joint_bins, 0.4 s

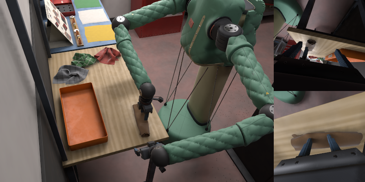R joints 83 -7 -103 87 -97 78 -84, 592 355 884, 0 -1 -100, 0 100 -1, 52. L joints 81 81 -99 90 133 -71 -96, 667 601 938, 0 -67 -74, 100 0 0, 110. Torso joints 733. Base. Camera 966 1176 2011, -25 -65 -72, -95 31 5

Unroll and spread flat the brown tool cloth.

128 128 128 124 128 128 124 120 128 128 128 128 128 128 128 255 128 128 128 128
